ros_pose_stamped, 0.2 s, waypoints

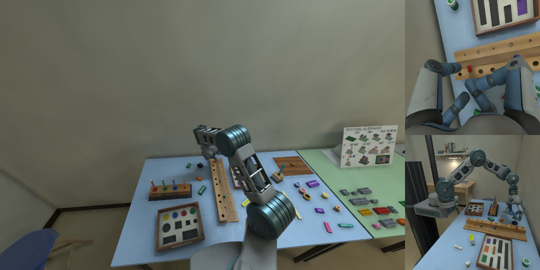R 661 38 879, 18 -28 -94, -51 79 -34, 17, tips 0 -45 158, 21 0 124, 0 -9 141, -21 0 125. Base. Camera 26 157 1569, 79 -6 -61, -8 -100 0
pose: {position: {x: 0.6609, y: 0.0382, z: 0.8791}, orientation: {x: -0.280, y: 0.945, z: -0.163, w: 0.048}}
gripper: {position: 0.0172}
thumb: {thumb_x: 0.0000, thumb_y: -0.0448, thumb_z: 0.1576}
index: {index_x: 0.0209, index_y: 0.0000, index_z: 0.1242}
middle: {middle_x: 0.0000, middle_y: -0.0086, middle_z: 0.1411}
ring: {ring_x: -0.0206, ring_y: 0.0000, ring_z: 0.1245}
base: {forward: 0.0000, left: 0.0000, turn_left: 0.000}

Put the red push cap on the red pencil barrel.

pose: {position: {x: 0.6610, y: 0.0347, z: 0.8786}, orientation: {x: -0.350, y: 0.919, z: -0.171, w: 0.066}}
gripper: {position: 0.0183}
thumb: {thumb_x: 0.0000, thumb_y: -0.0450, thumb_z: 0.1576}
index: {index_x: 0.0206, index_y: 0.0000, index_z: 0.1256}
middle: {middle_x: 0.0000, middle_y: -0.0083, middle_z: 0.1416}
ring: {ring_x: -0.0212, ring_y: 0.0000, ring_z: 0.1249}
base: {forward: -0.0006, left: 0.0000, turn_left: 0.000}
